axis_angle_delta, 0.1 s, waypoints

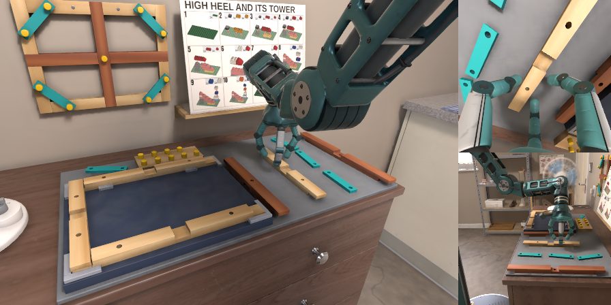R 421 -332 44, 0 0 -100, 45 89 0, 51, tips 0 -34 152, 29 17 152, -29 17 152. Base. Camera 102 296 386, 55 -71 -44, -78 -62 3

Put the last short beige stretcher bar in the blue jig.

position: 0.0 0.0 -1.6; rotation: -0.28 -0.78 -0.57 0.1; gripper: 5.1; thumb: 0.0 0.0 0.0; index: 0.0 0.0 0.0; middle: 0.0 0.0 0.0
base: 0.0 0.0 0.0
